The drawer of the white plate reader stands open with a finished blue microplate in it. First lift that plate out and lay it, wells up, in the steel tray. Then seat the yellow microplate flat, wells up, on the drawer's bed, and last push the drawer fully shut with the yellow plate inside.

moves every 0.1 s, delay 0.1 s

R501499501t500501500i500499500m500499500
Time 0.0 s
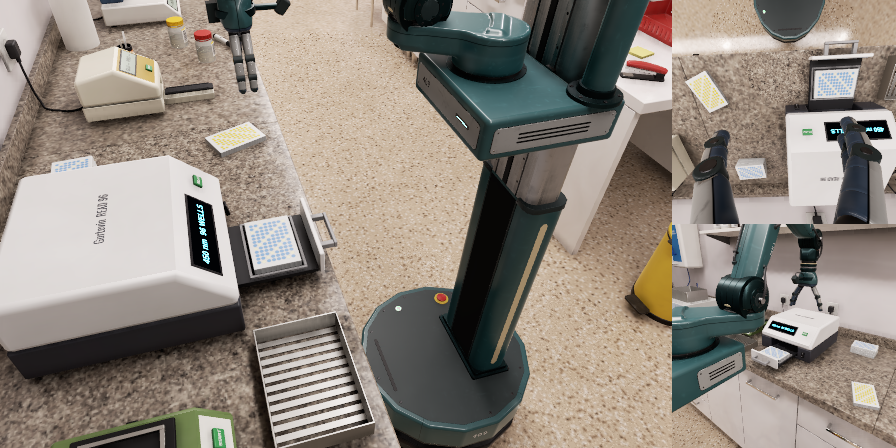C543 R461598455500600500527500404106t500437622i510562623m490562623e514523472

R504500495500501500500t500505500i500495500m500495500
R508501485500503500500
R513503475500511500500t500504500i500496500m500496500
R516508468500521500500i500501500m500501500
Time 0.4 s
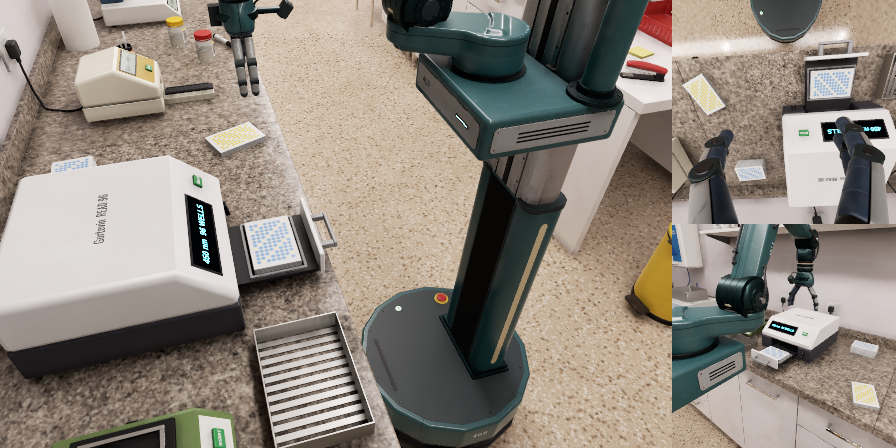C543 R463598450500600500522500403102t500441623i510558624m490558624e514523470

R516513465500527500500t500509503i500494502m500494502
R515518466500530500500t500502500i500498500m500498500
R513524470499532500500t500508502i500493502m500493502
R510528474499532500500t500517502i500486502m500486502
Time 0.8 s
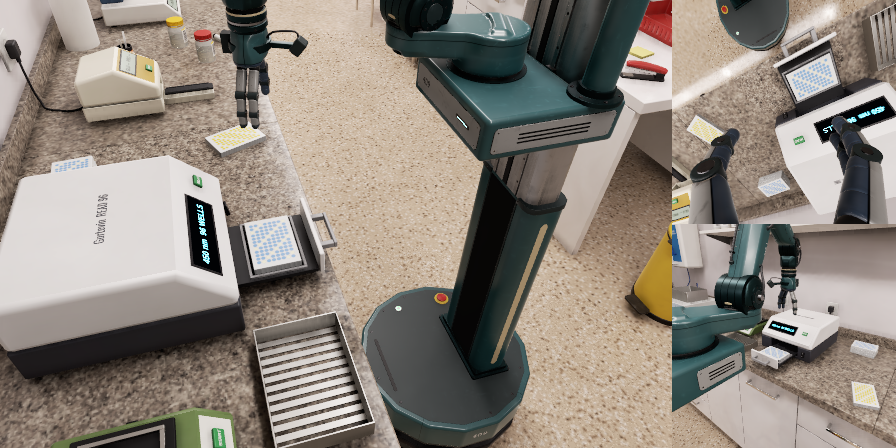C543 R470605435500600501480501402094t500446624i510554624m490554624e515523462

R508531478500532501500t500497499i500503499m500503499
R507534481500532501500t500502500i500498500m500498500
R505536484499532500500t500489497i500508498m500508498
R503538487499531500500i500504498m500504498
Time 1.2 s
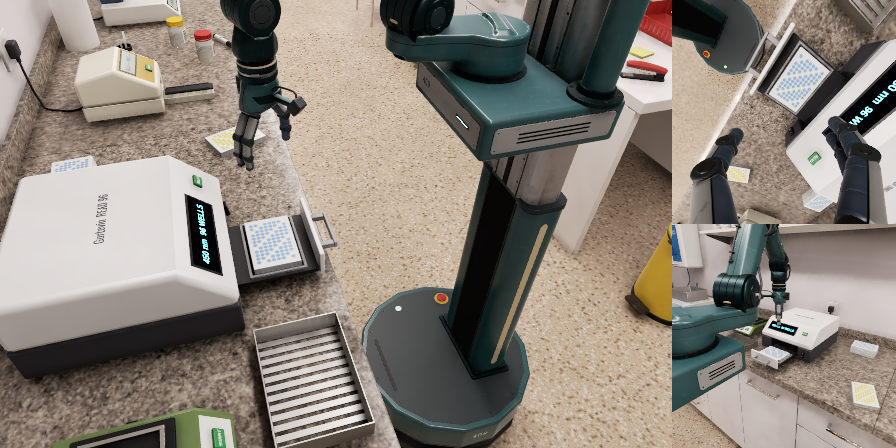C543 R473620425500600501436501423086t500451625i510551625m490551625e511526451

R502538489499531501500
R502538489499531501500i500502499m500502499
R502535490500526500500
R502530492500518500500
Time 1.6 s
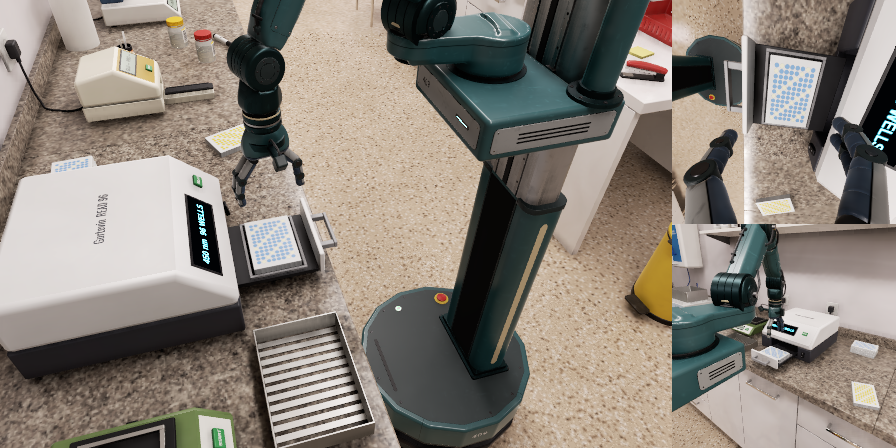C543 R474638419500600500408501460096t500445623i510555623m490555623e504534441

R502522494499510501500
R501513497
R501506500
R501502501500500500500
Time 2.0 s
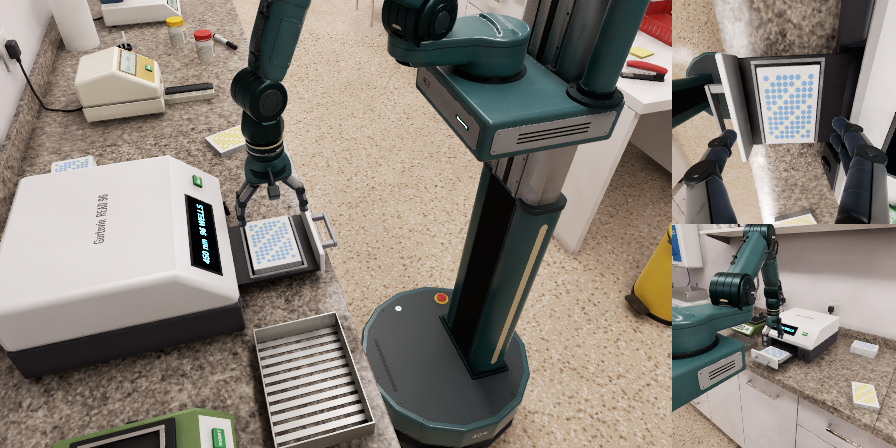C543 R474646416500600500404500473097t500444622i510555623m490555623e499541436

hold
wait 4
R501499502
R501498503
hold
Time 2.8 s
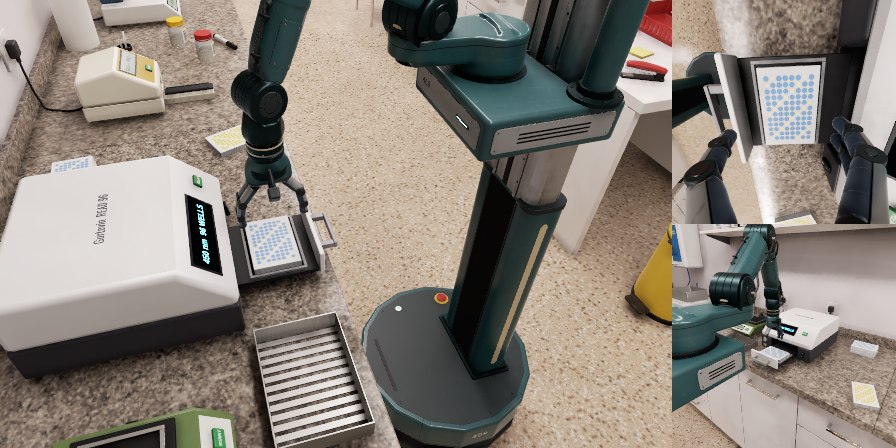C543 R474647416500600500404500473097t500444622i510555623m490555623e499542435

hold
R501501501
R498508501
R495517501
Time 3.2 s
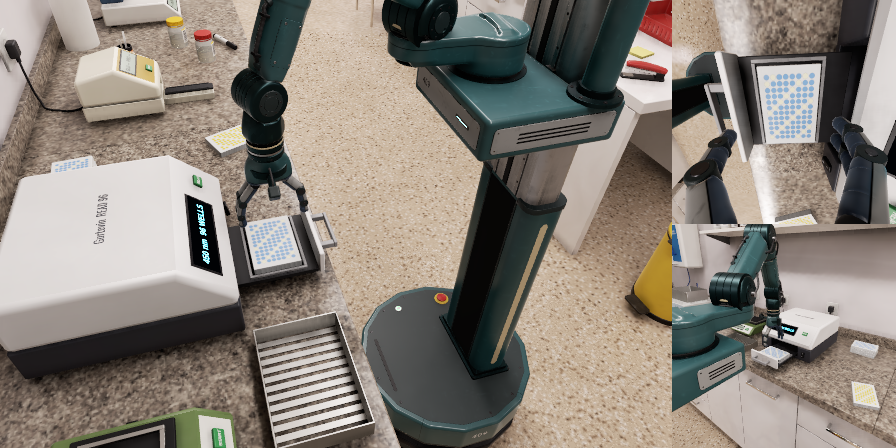C543 R474647416500600500404500473097t500444622i510555623m490555623e499541435

R496524500
R498527500
R500523501
R501517502
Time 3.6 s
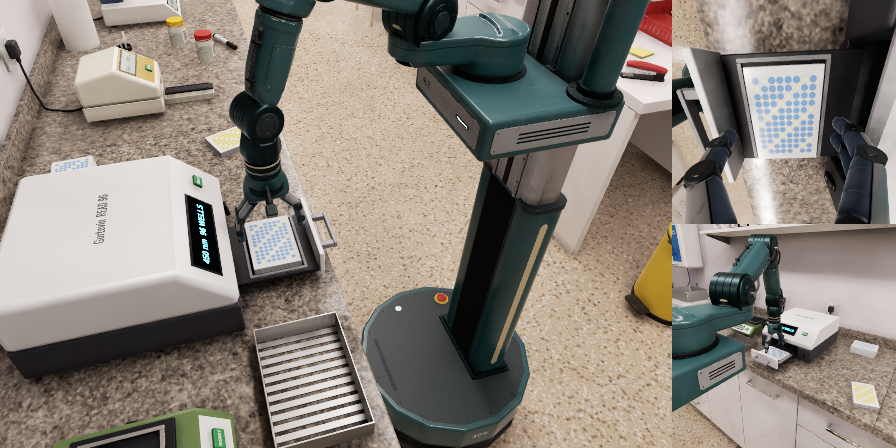C543 R472657416501600500404501473097t500444622i510555623m490555623e495550433

R501512502
R500508501
R500504501
hold
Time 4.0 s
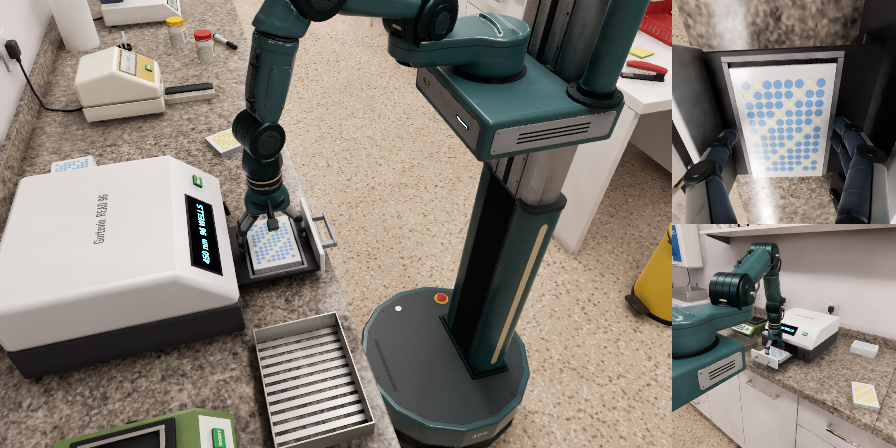C543 R472663416500600500404500473097t500444622i510555623m490555623e493555431

hold
Rt500505500i500496500m500496500
Rt500513500i500488500m500488500
hold
Rt500508500i500494500m500494500
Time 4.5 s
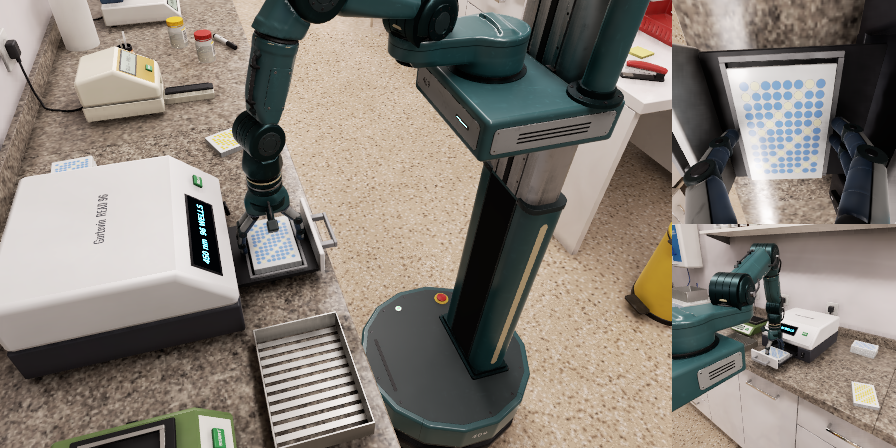C543 R472663416500600500404500473089t500449623i510551623m490551623e493555431

Rt500502501i500496501m500497501
R502499502t500510502i500491502m500491502
R502498502t500515502i500486502m500486502
R501489502t500515501
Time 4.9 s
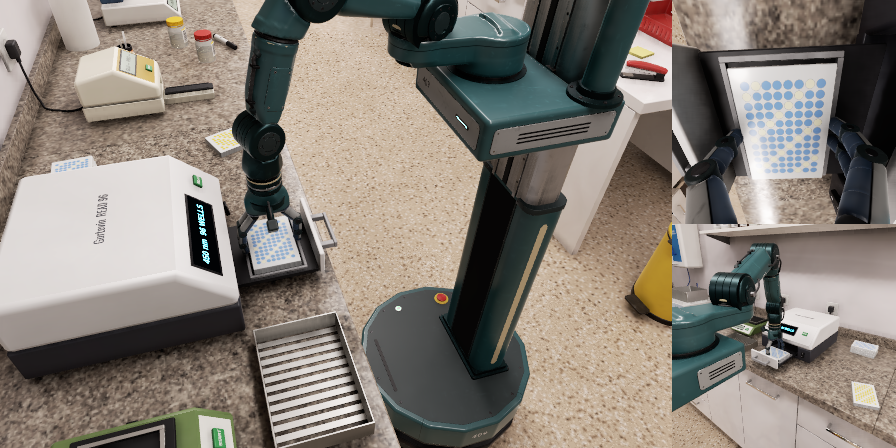C543 R472663416500600500404500473083t500453623i510549623m490549623e493555431

R502478500t500516499i500483500m500483500
R507470490t500517499
R513468479i500485500m500485500
R518479466t500519500i500487500m500487500
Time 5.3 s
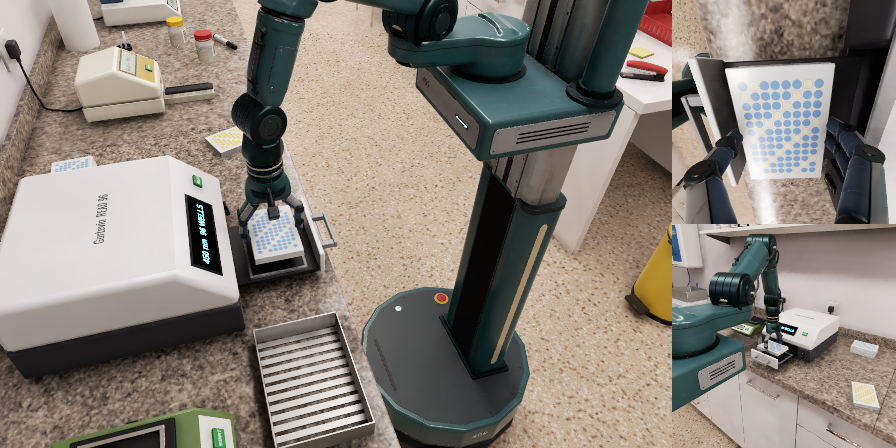C543 R474653413500600500404500473081t500452623i510547624m490546624e496548432

R523492457
R523498453
R521499452
R519499452
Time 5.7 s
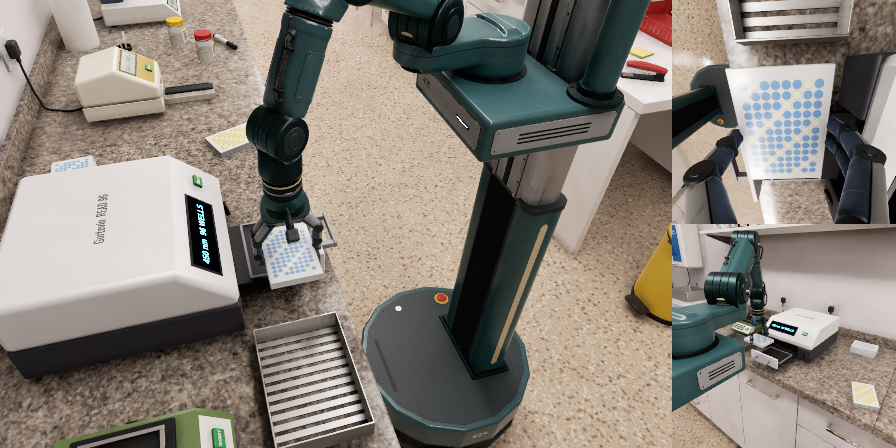C543 R483650393500600501404500473081t500452623i510547623m490547623e505546421

R518499452
R514499451
R511500449
R509502450
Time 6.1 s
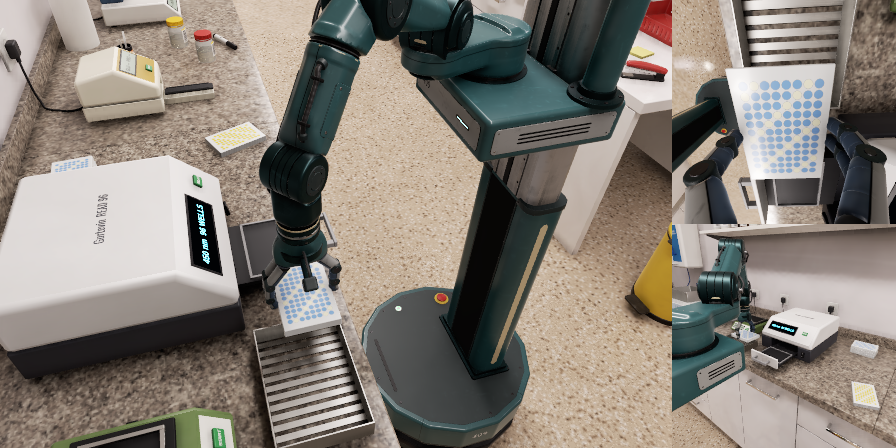C543 R490650371500600501404501473081t500452623i510547623m490547623e512552407

R507505454
R505512465
R503518477
R502516490
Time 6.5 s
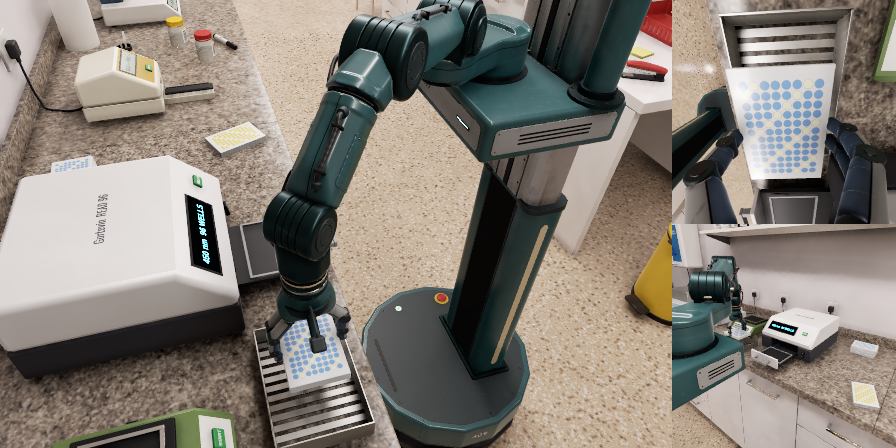C543 R492654352501600501404501473081t500452623i510547623m490547623e517566396

R501511499
R500505502
hold
hold
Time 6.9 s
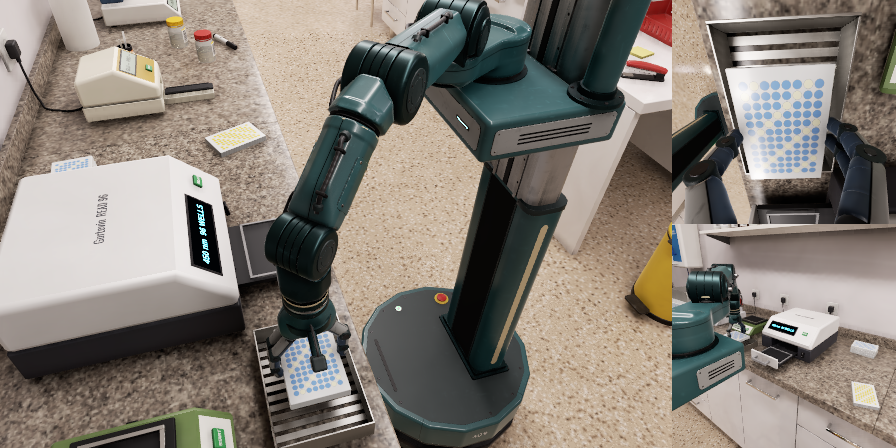C543 R492659350500600500404500473081t500452623i510547623m490547623e517573394

R500509501
R498519501
R499522501
R500520502
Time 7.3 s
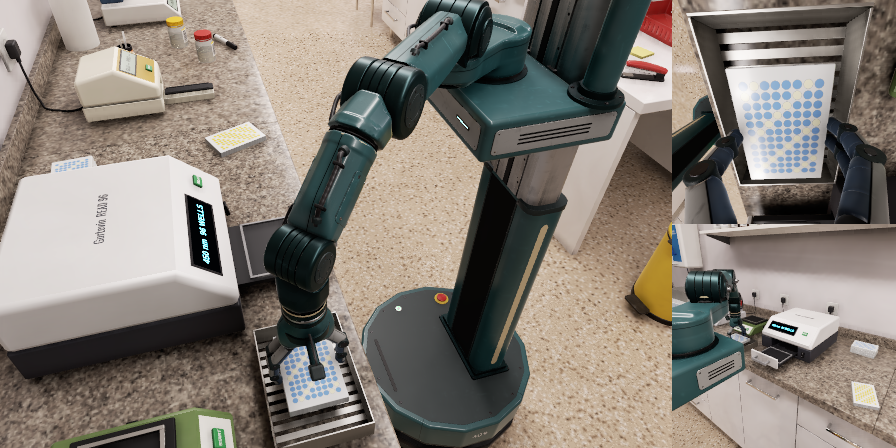C543 R491665350500600500404501473081t500452623i510547623m490547623e517578394

R501515502
R501509502
R501503502
hold
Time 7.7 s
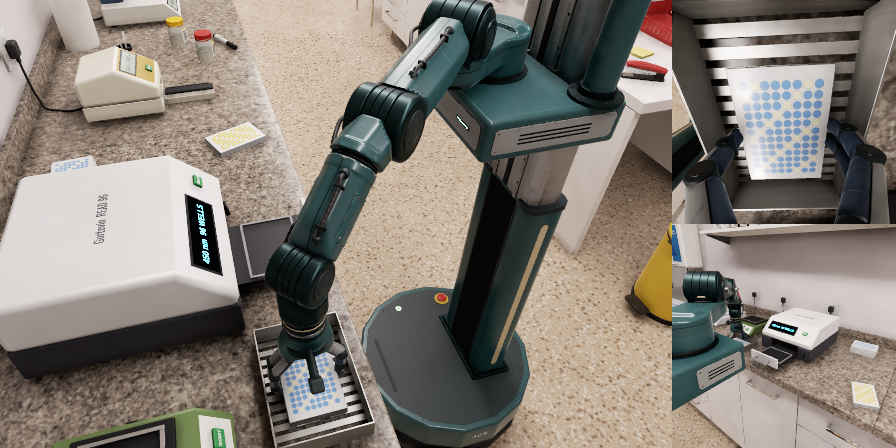C543 R491671350500600500404500473081t500452623i510547623m490547623e518587394

hold
hold
hold
R502499503
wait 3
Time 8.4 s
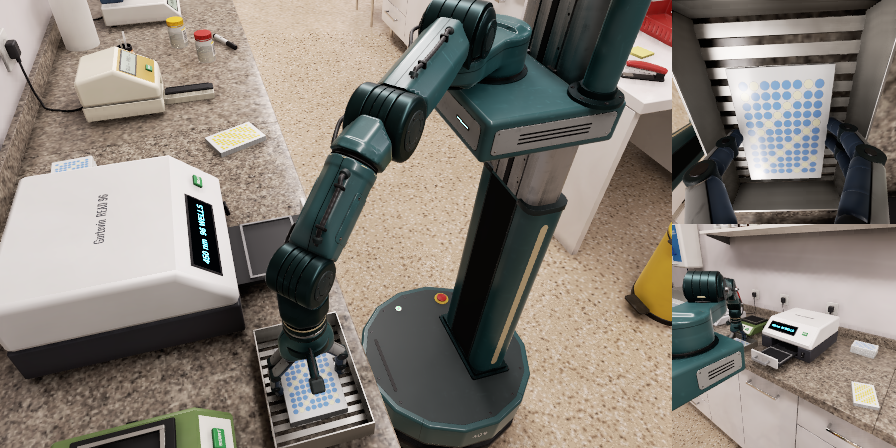C543 R491671350500600500404500473082t500451623i510548623m490548623e518587394

Rt500509501i500493501m500493501
Rt500501500i500500501m500500501
Rt500498500i500502500m500502500
Rt500497500i500502500m500502500
Rt500496500i500503500m500503500
Rt500495500i500504500m500504500
Rt500497500
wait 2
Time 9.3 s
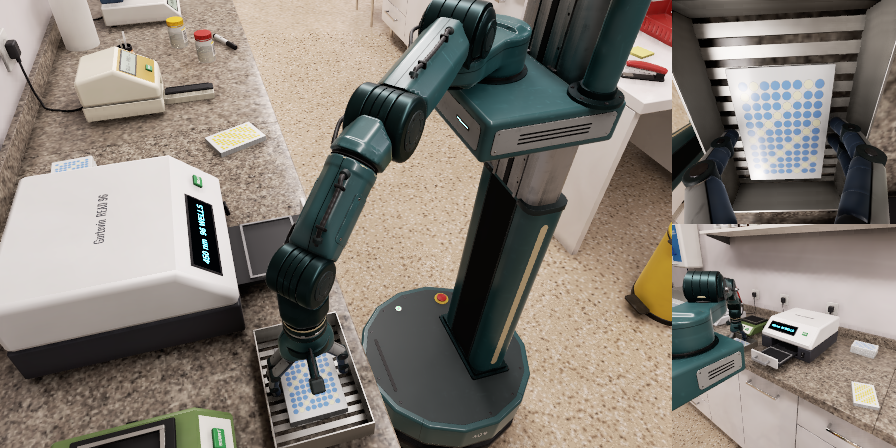C543 R491671350500600500404500473093t500445622i510553624m490553624e518587394

hold
R501492502
R501482502
R501470505
R501458508
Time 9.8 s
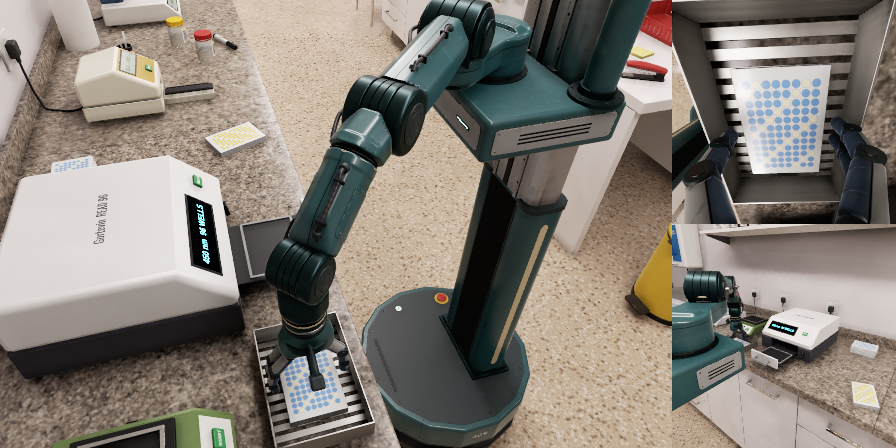C543 R491668350500600500404500473093t500445622i510553624m490553624e518583393

R499458518500502500500
R497468534500503500500
R495480546500505500500
R494491551501508499500
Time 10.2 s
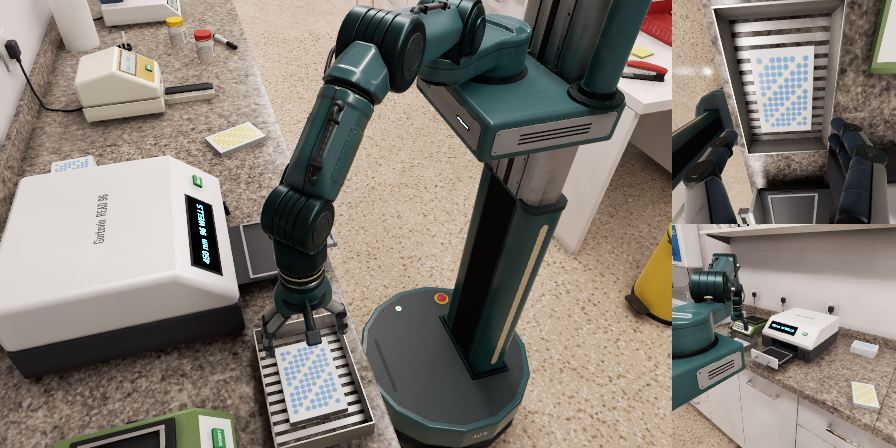C543 R490651360499600499403499476093t500445622i510553624m490553624e514556402

R494498553501509499500e487480528
R494500553501510500500
R493499553500511500500
R493499552500511499500
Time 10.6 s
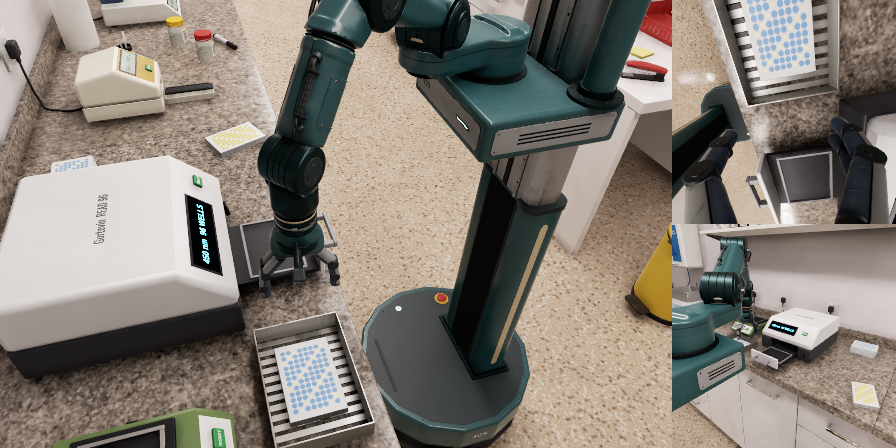C543 R487650380499600500401499488093t500445622i510553624m490553624e510549411

R493500552501511499500
R491500552501511500500
R490499552500511500500
R489499552500511500500
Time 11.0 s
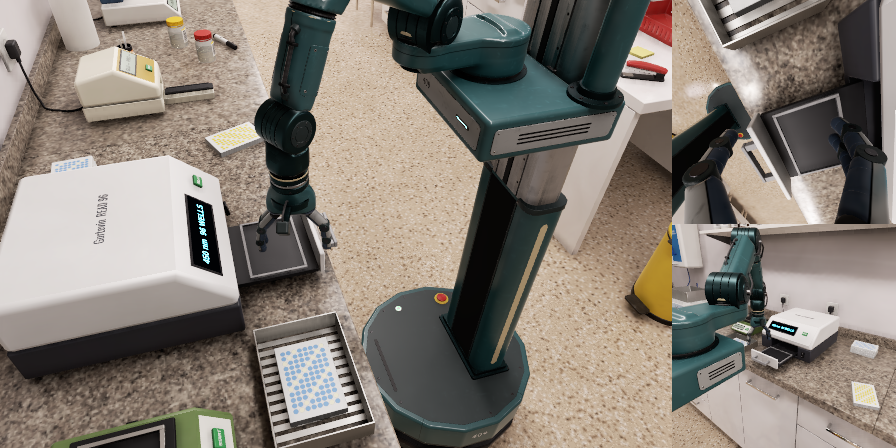C543 R484650403500600500400500505093t500445622i510553624m490553624e504543424

R487499551501511500500
R486499551501511500500
R484500550500511500500
R483500550500511500500
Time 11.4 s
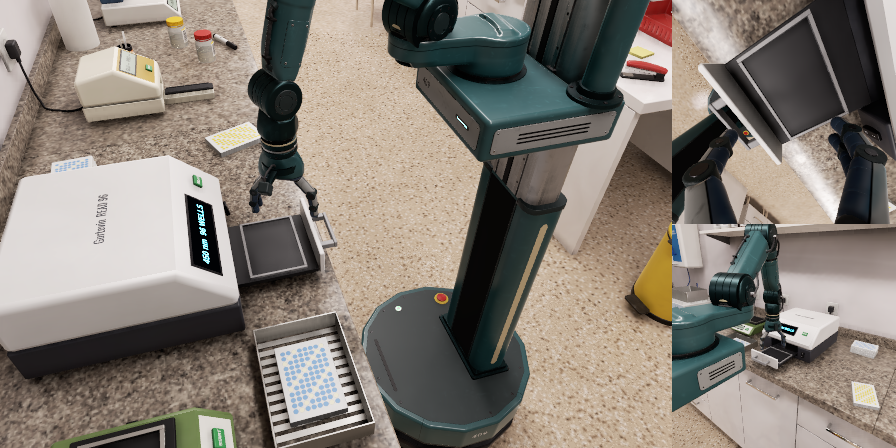C543 R478649426500600500403500523093t500445622i510553624m490553624e498540439

R483499550500511500500
R482499549500511500500
R481499548501511500500
R480500548501511500500
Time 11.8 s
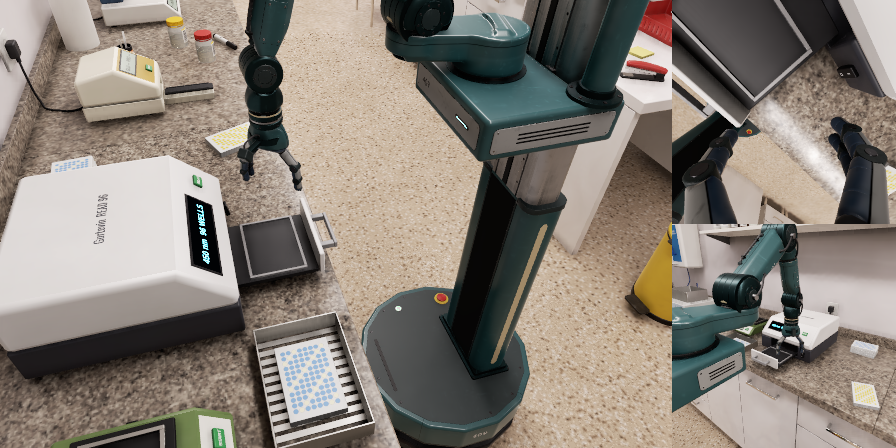C543 R470649447500600499408500539093t500445622i510553624m490553624e493540455

R480500549500511500500
R481499549500512500500
R481499548500511501500
R481499548500511501500
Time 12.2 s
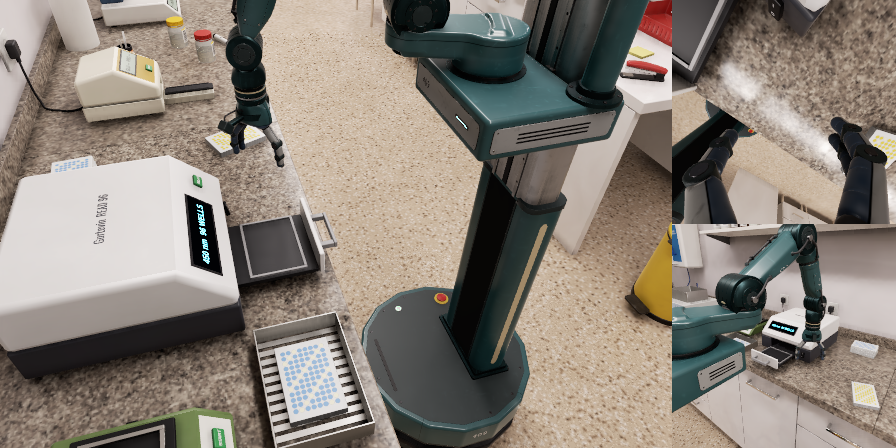C543 R460649471501600500417501556093t500445622i510553624m490553624e488543475

R481500548501511500500
R480500548501511500500
R480499547500511501500
R481499547500510501500
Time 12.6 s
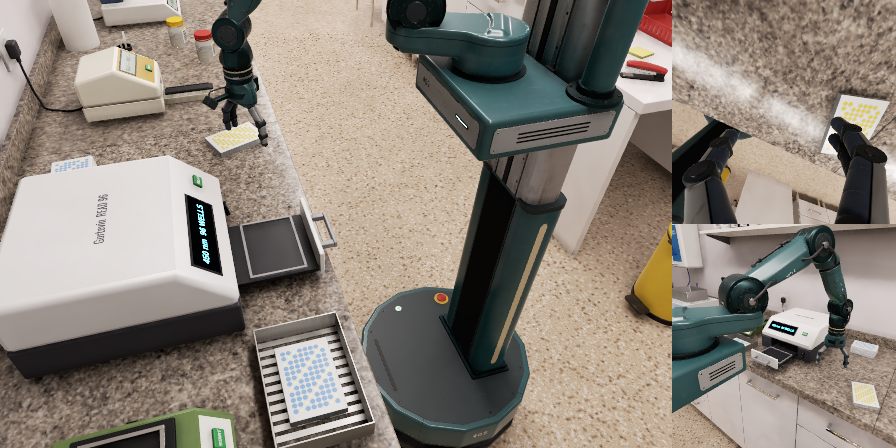C543 R452650490501600500427501568093t500445622i510553624m490553624e487548485

R482502547500509500500
R482504546501507500500
R484507540501505501500
R487511530
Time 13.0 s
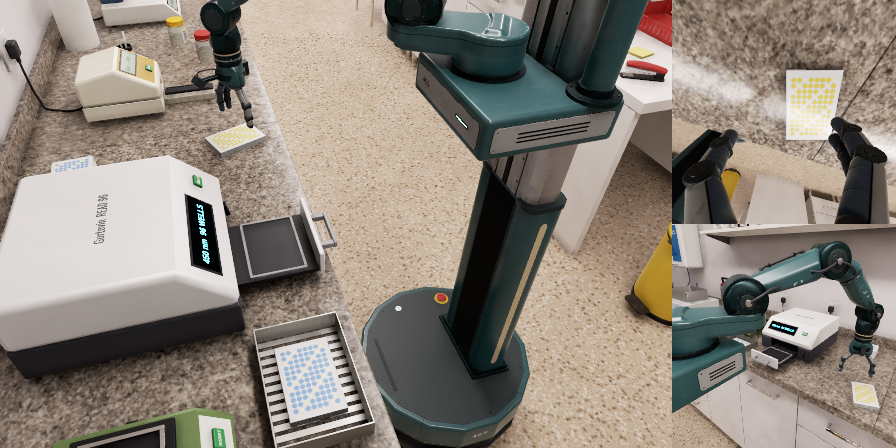C543 R443651511501600500437501577093t500445622i510553624m490553624e485557498

R492512520500501501500
R497510510
R499506503
R500502500
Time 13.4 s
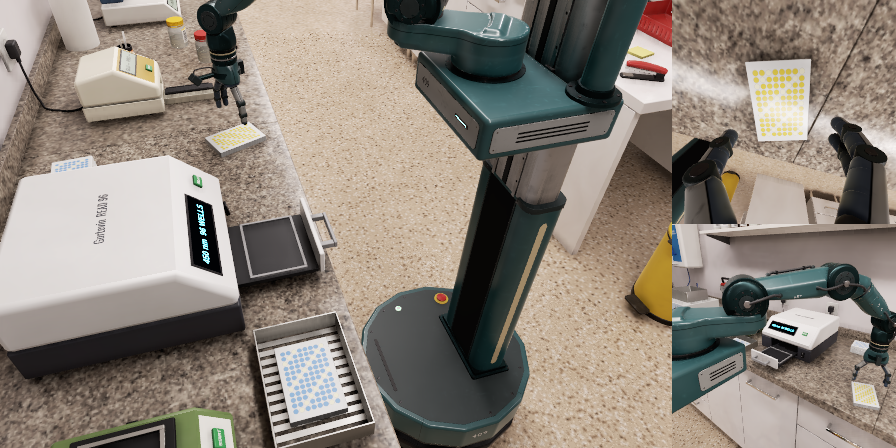C543 R439656521501600499439501579093t500445622i510553624m490553624e484568504

hold
hold
hold
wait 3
R501499497
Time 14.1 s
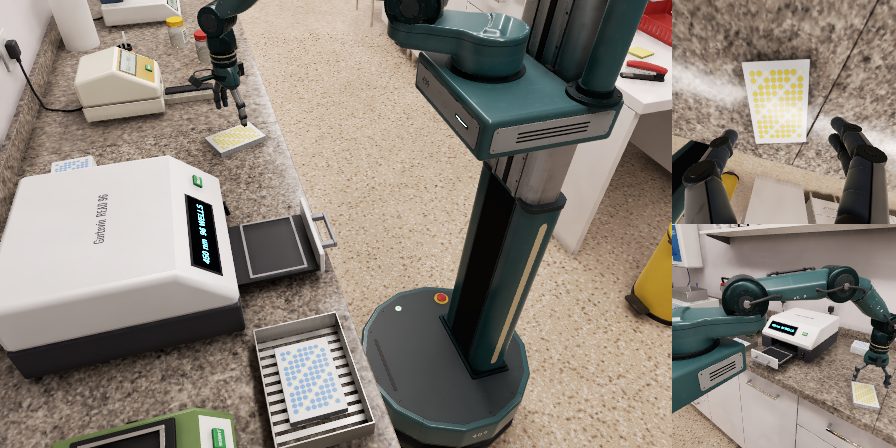C543 R438657521500600500439500579093t500445622i510553624m490553624e484569504

R501500496
hold
hold
R502500499i500501500m500501500
R502507497t500498500i500502500m500502500
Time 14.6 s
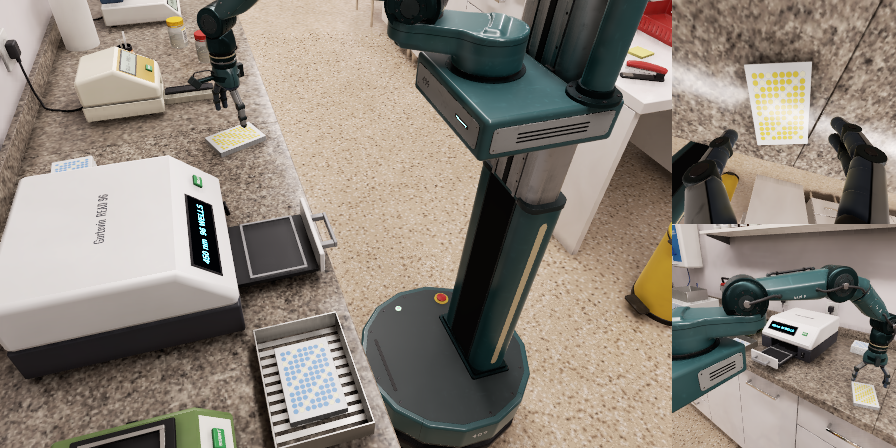C543 R438657520500600500439500579093t500445622i510553624m490553624e484569503

R502515495
R502521495t500499500
R501524495
R501521497
